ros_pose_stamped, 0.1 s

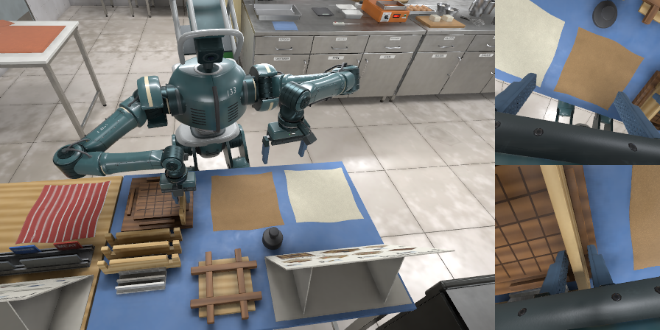R 336 -176 72, -1 0 -100, 17 98 0, 29. L 415 148 283, 0 0 -100, 0 -100 0, 110. Base. Camera 944 -158 862, -65 23 -72, 30 95 4
right_pose: {position: {x: 0.3360, y: -0.1762, z: 0.0721}, orientation: {x: -0.088, y: -0.996, z: -0.001, w: 0.004}}
right_gripper: {position: 0.0285}
left_pose: {position: {x: 0.4149, y: 0.1481, z: 0.2826}, orientation: {x: 1.000, y: 0.000, z: 0.000, w: 0.000}}
left_gripper: {position: 0.1100}
base: {forward: 0.0000, left: 0.0000, turn_left: 0.000}

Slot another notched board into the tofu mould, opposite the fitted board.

right_pose: {position: {x: 0.3351, y: -0.1766, z: 0.0911}, orientation: {x: -0.087, y: -0.996, z: -0.001, w: 0.004}}
base: {forward: -0.0001, left: 0.0000, turn_left: 0.000}
